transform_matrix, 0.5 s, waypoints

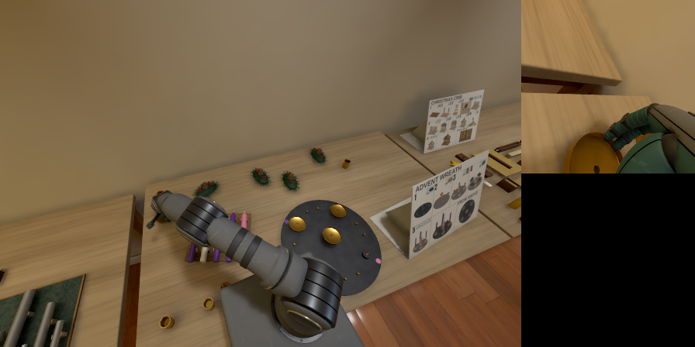R 570 350 16, 0 0 -100, 87 48 0, 61, tips 13 3 105, 18 77 106, 3 77 105. Base. Head -22 48. Camera 14 131 764, 62 -25 -74, -37 -93 0
matrix: -0.485 0.875 0.000 0.570 0.875 0.485 -0.002 0.350 -0.002 -0.001 -1.000 0.016; gripper: 0.061; thumb: 0.013 0.003 0.105; index: 0.018 0.077 0.106; middle: 0.003 0.077 0.105
base: 0.000 0.000 0.000
head: -0.383 0.837

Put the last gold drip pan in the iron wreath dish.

matrix: -0.712 0.702 -0.002 0.529 0.702 0.713 0.001 0.257 0.002 -0.001 -1.000 0.093; gripper: 0.046; thumb: 0.013 0.018 0.104; index: 0.018 0.070 0.107; middle: 0.003 0.069 0.105
